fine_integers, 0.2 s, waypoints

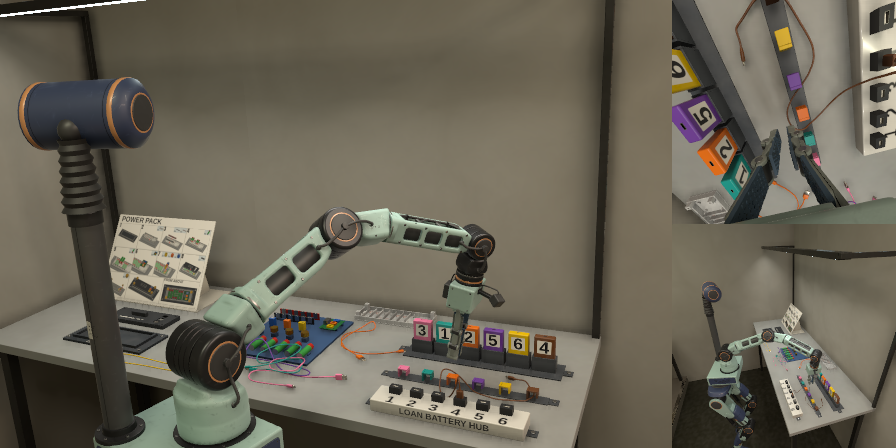R 657 -135 925, -3 19 -98, -98 -19 0, 14. Base. Camera -633 -887 1644, 73 63 -26, 64 -77 -6
65741,-13514,92541,-23199,19122,2209,1376,0,0,0

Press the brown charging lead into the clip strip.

65550,-13110,92186,-23640,18980,1977,1375,-16,-7,1
